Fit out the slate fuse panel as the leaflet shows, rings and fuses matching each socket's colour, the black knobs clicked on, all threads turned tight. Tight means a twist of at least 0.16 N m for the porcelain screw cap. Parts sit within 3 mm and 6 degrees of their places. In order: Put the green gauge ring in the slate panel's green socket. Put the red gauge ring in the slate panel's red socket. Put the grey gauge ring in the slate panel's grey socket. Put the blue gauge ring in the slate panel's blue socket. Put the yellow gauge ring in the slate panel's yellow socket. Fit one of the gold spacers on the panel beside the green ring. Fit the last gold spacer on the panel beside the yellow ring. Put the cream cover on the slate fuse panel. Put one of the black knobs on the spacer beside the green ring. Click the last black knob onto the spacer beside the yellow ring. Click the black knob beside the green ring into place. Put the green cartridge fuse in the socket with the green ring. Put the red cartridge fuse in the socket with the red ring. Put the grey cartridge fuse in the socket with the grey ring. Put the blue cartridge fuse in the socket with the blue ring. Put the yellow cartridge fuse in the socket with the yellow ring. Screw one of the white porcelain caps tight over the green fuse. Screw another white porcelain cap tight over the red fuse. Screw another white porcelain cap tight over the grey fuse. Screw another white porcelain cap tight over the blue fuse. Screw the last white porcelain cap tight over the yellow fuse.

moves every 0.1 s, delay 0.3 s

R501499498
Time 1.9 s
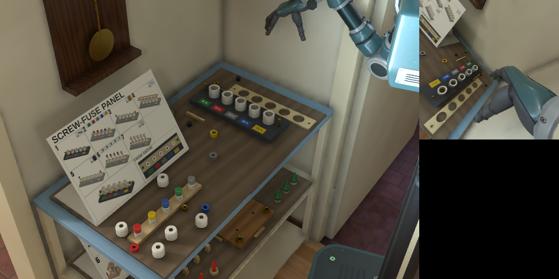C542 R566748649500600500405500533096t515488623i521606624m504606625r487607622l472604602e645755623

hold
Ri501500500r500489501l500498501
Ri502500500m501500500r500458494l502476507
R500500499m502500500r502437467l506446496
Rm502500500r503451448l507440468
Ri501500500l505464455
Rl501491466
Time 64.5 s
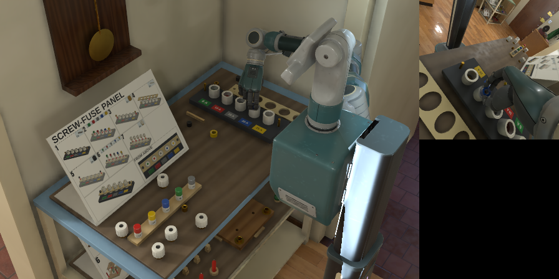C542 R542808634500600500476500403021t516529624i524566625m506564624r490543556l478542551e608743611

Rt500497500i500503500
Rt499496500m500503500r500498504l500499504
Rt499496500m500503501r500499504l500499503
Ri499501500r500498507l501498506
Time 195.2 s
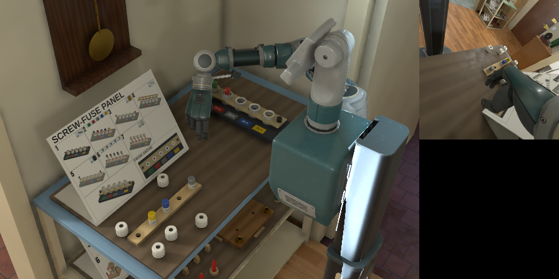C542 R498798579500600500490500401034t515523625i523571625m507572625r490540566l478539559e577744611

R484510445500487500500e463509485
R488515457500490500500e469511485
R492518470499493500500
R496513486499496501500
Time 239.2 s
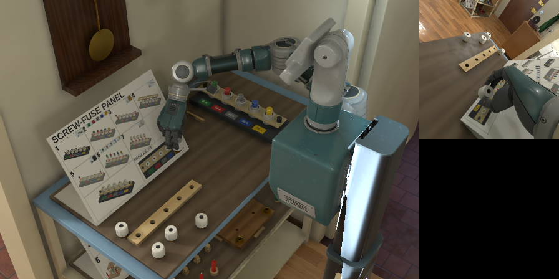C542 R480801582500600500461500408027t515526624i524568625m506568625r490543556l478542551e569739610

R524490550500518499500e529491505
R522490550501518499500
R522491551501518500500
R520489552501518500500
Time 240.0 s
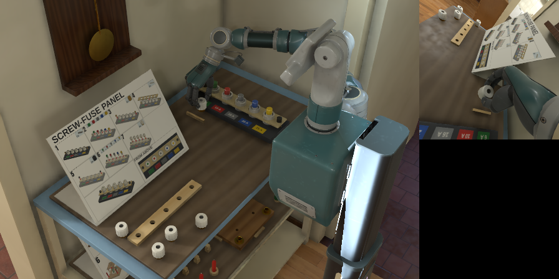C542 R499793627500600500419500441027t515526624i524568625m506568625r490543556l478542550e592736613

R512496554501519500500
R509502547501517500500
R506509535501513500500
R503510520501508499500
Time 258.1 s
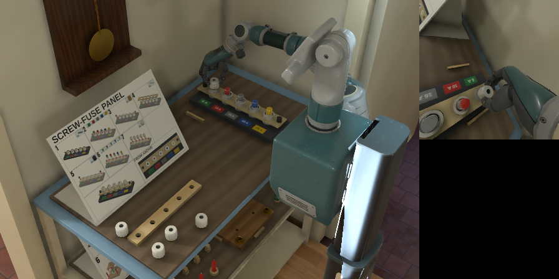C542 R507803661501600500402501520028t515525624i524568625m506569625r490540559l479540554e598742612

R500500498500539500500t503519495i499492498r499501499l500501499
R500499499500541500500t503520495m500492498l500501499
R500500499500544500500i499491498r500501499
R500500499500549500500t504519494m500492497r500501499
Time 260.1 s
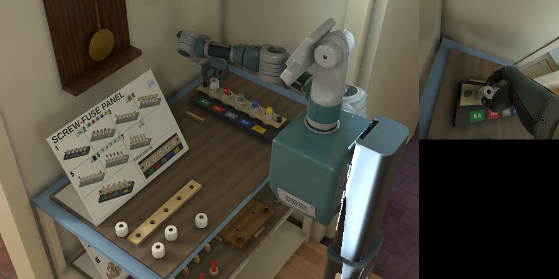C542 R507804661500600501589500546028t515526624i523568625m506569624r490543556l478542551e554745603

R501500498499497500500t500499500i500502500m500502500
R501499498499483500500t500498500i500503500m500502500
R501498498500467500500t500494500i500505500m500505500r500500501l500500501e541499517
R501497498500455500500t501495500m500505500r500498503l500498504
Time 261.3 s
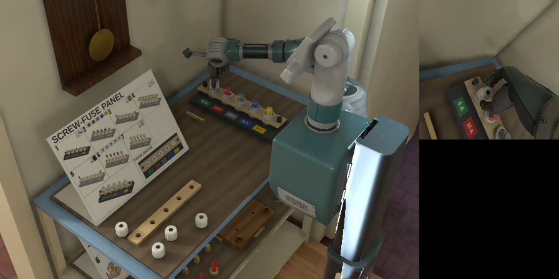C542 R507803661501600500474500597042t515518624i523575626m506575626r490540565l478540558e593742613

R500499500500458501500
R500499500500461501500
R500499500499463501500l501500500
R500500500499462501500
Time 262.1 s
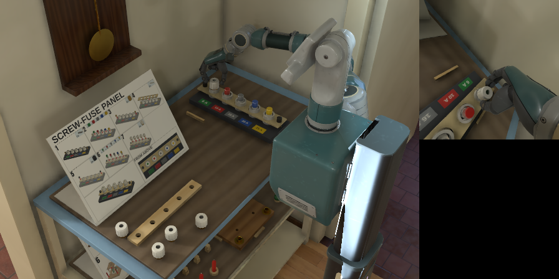C542 R507803661501600500402501521042t515518624i523575626m506575626r490540566l479539559e597743612

R500500498500467500500t500504500i500494500m500494500
R500499497501480500500t500504499i499495499m500498499
R501500497501496500500t500512497i499492498m500496498r500500498l500500498
R502500499501516499500t501521494i499490497m500494497r500500497
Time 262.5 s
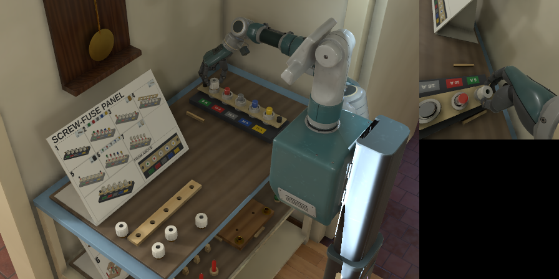C542 R507804661500600500407500464030t516524625i524569626m506568626r490540566l479539559e580745611

R502499499500530499500t501522493i499490497m500493497r500500497l501500497
R501499498500537500500t502521494i498489497r500500497
R500499498500539500500t503519495m499492497r500500497l501500498e538493501
R500499497500540500500i498488497m499491497r500500497l500500498
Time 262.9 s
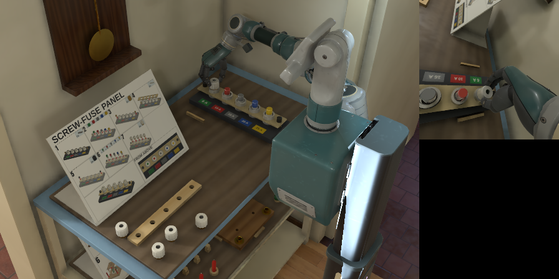C542 R507804661501600500403501478027t514526624i525568626m507567625r490540563l479539557e587746612

R500499498500539500500t504515496i499490497m500493498r500500497l500500498
R499500498500538500500l500500498
R499500498500538500500t504517496i498489498r500501497l500501498
R499500497500539500500t504520495i498489498m499492498l500501498
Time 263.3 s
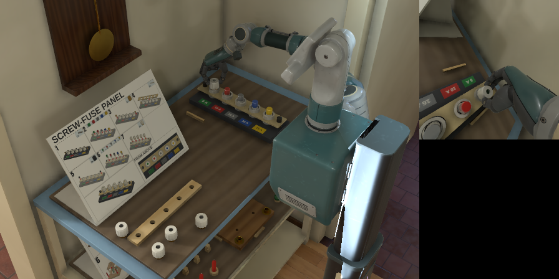C542 R507804661501600500403501524027t513526624i524568626m506567625r490540560l479539555e600742612

R500500498500541500500t505521494i498489497
R499500498500543499500m499492497r499501499l500501499
R499500498500548499500
R499500498500553499500
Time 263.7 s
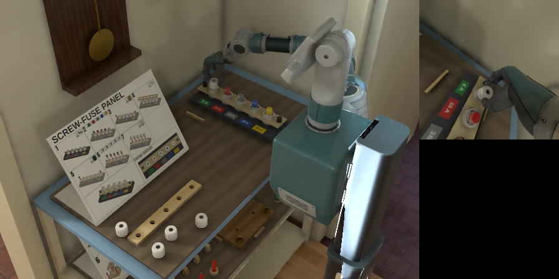C542 R507804661500600499434500575027t514525624i524567626m506567625r491541557l479540552e601741612

R499500498500556499500r500502499l500501499
R499500498500556499500e447506496
R499500498500556499500
R499500499500556499500
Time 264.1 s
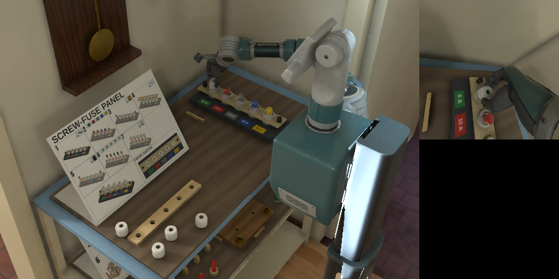C542 R507804661499600500487500599027t514525624i524567626m506566625r490541556l478541551e589743612

R499500498499553499500
R499501498499547499500e439499481
R499501498499539499500
R499500498500524499500t507521494i498489497
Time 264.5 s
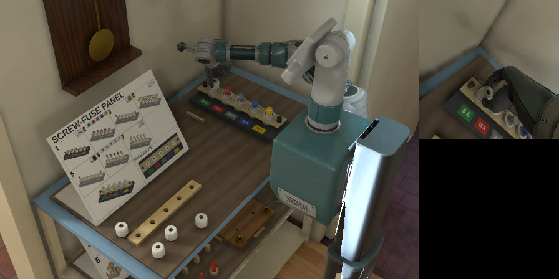C542 R507804661499600500566500575027t513525624i524567625m505566625r490543556l478542550e567746608

R499500498499510500500
hold
hold
R499500498500499500500t506515497i499492498m500494499
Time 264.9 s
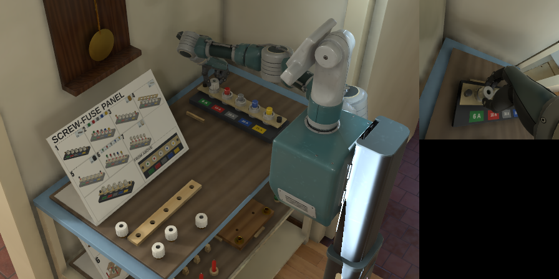C542 R507804661500600500589500546027t513525624i524567625m505567625r490543556l478542550e553744603

R499500498500498500500t502504500i500498500m500498500
Rt500499500i500501500m500501500
R500500498499497500500t500499500i500501500
R500499498499483500500t500498500i500502500m500502500
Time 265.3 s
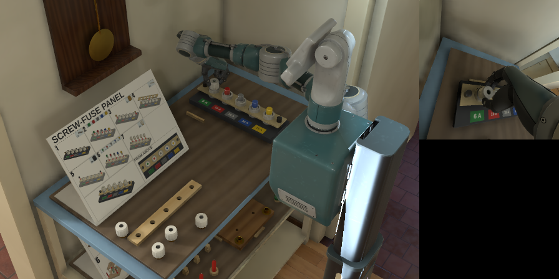C542 R507804661500600501588500547028t513525624i524568626m505568625r490543556l478542550e554744603

R501498498499467500500t500498500i500502500m500502500
R502498498500455500500t501495500i500505500m500504500r500499502l500499501e552496520
R501497498500449500500t502496500m501505500r500498504l500499503
R500497497500446500500m501503500r500499503l501498506
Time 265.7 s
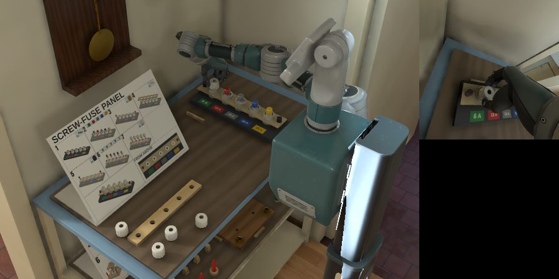C542 R506804661500600500580500560032t512523624i524570626m505571625r490543556l478542550e562745607

R500497497499445501500r500499506l501499504
R500498498499444501500t501500500l500500502e551494505
R501498498500444501500r500500504l500500502
R500498499500447501500r500500502
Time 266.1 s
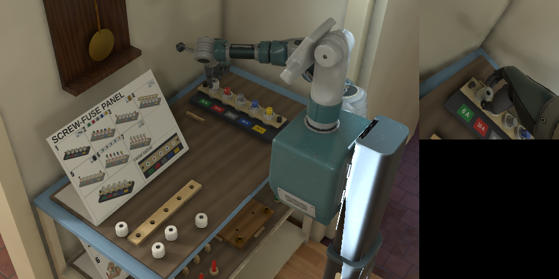C542 R506803661501600500513500599041t514519624i524574626m506575625r490541560l478540556e584742612

R500499499500452501500r500500502l500500502e525492500
R500499500500456501500
R500499500500459501500
R500499499500461501500l501500501
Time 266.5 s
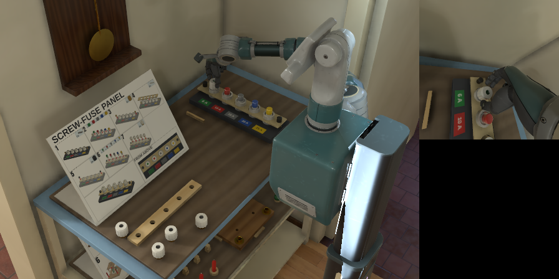C542 R507803661501600499450501587041t515519624i524575626m506575625r490541564l478540557e599740613

R500499500500462501500
R500499499500462501500l501499501
R500499499500461501500
R500500498500460501500t500503500i500495500m500496500
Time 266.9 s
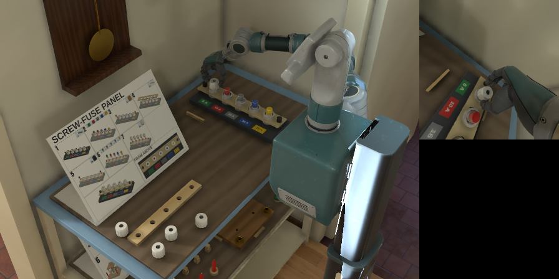C542 R507803661501600500412501547041t515519624i524575626m506575625r490541566l478540559e601740612

R500500499501461501500t500509500i500494500m500491500e461516498
R500501499501462500500t500507500i500493500m500495500
R500501498500466500500i500494500m500495500
R500500497500478500500t500503499i499496499m500498499
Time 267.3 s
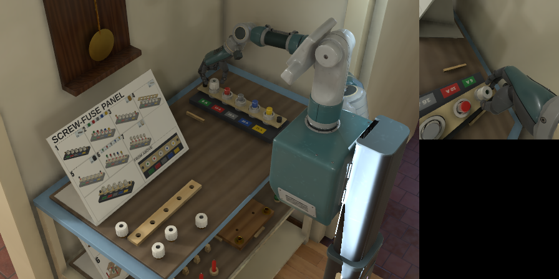C542 R507804661500600500400500495037t515521624i524572626m506572625r490541566l479539559e591745612

R501500497500494500500t500511497i499493498m500495498r500500498l500500498
R502500498501514499500t501521494i499492497m500493497r500500497
R502499498501529499500t501521494i499491497l501500497
R501499498500537499500t502521494i499490497m500492497r500500497
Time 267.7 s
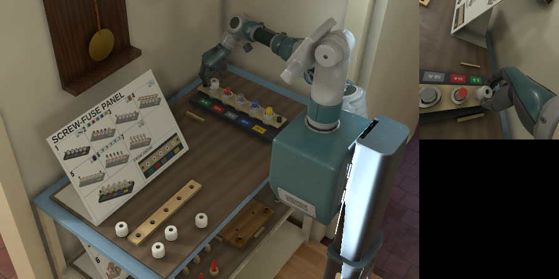C542 R507804661499600499409499458029t515523625i524568626m506567625r490541566l479539559e577746611

R500499498500539500500t503519495r500500497l501501498e538493502
R500499498500540500500t504519495r500500497l500500498
R500499498501540500500t505519495r500500497l500500498
R500499498500539500500
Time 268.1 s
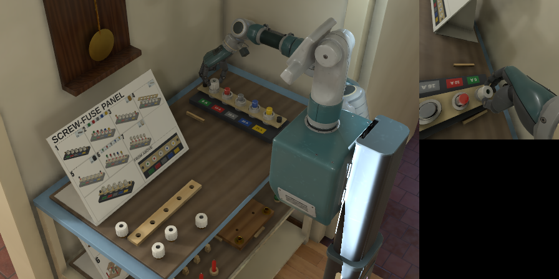C542 R507804661501600499400501495027t513525624i524567625m506567625r490541562l479539556e594746612

R499499498500538500500r500501497l500501498
R499500498500538500500e499493501
R499500498501541500500
R499500498501544499500t505520495r499501499l500501499
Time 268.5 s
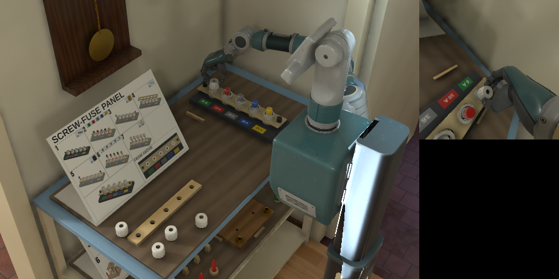C542 R507804661500600499412501548027t514525624i525567625m506567625r490540559l479540554e601742612

R499500498500549499500
R499500498500553499500
R498500499500556499500e455505498
R498500499500556499500
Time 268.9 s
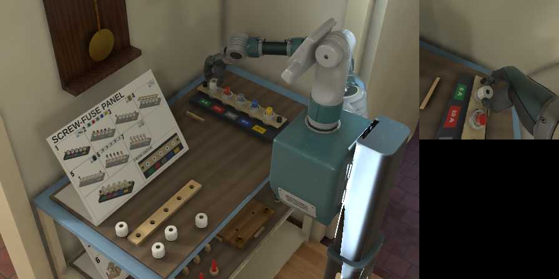C542 R507804661500600500452500588027t514525624i525567625m506567625r490542557l478541552e597741613

R498500499500556499500
R499500499500556499500
R499500499500552499500t507520495i498490498m500492498r500501499
R499500499500547499500e442498481
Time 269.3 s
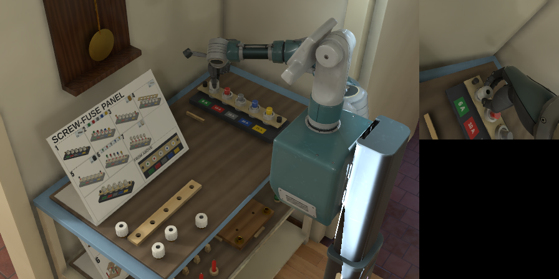C542 R507804661499600499525501597027t513525624i525567625m506566624r490542557l478541552e578744611

R499500499500540499500
R499500499500525499500t508521494l500500499
hold
hold
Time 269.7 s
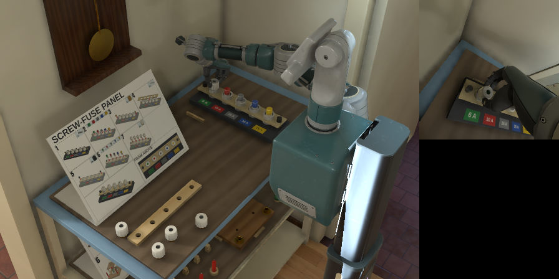C542 R507804661499600500581501558027t513525624i524567625m506567625r490543556l478541551e557744604

R499500499t508519495
R499500499500499500500t504509498i499495499m500496499
R499500499500498500500t499500500i500501500m500501500
Rt500499500
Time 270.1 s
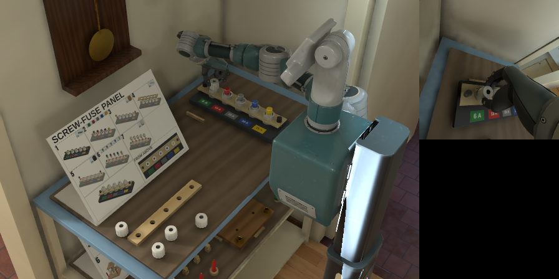C542 R507804661500600500589500546027t514525624i524567626m506567625r490543556l478541551e553744602

R499500499499496500500t500499500i500501500m500502500
R500499499500483500500t501498500i500502500m500502500
R501498498500467500500t501497500i500503500m500503500
R502498498500456500500t501495500i500506500m501504500r500499502l500500503e551495520
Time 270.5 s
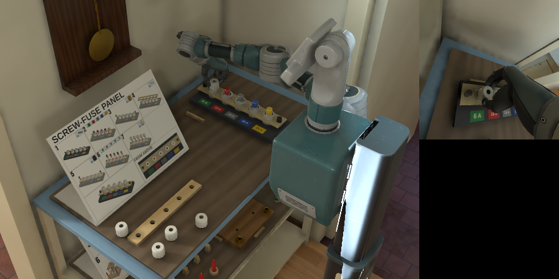C542 R507804661500600500588500547030t513524624i524569626m506569625r490543556l478541551e554744603

R501497497500450500500r500498506l500499503
R500498497500447501500t501506500i499493500m500495500r500498510l501498508
R500500498500445501500t501506500i499493500m500495500
R500500499500457500500t501505500i500493499m500495500
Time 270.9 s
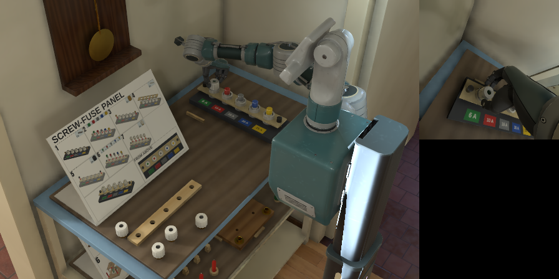C542 R507804661500600500550500587040t514519624i524575626m507574625r490541558l478541553e573743610

R500499499500477500500t500499500i500498499m500495500
R499499498500504500500t500505499i500496499m500498499
R499500498500531501500t500513497i499493499m500495498r500500497l500500498e472502497
R499500498500549500500t500516496i499492498l501500497
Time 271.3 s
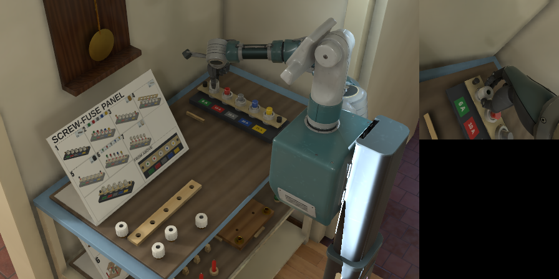C542 R507804661501600500496500600030t516523625i524568626m506569626r490540566l479539559e588742613

R500499499500555500500t502516496i499491498m500493498r500500497
R500499498500553499500t504517495m499492497r500500497l501501498
R501499498500549500500t505519495i498490497m499491496r500500497l501500498
R500499498500544500500r500500497l500500498
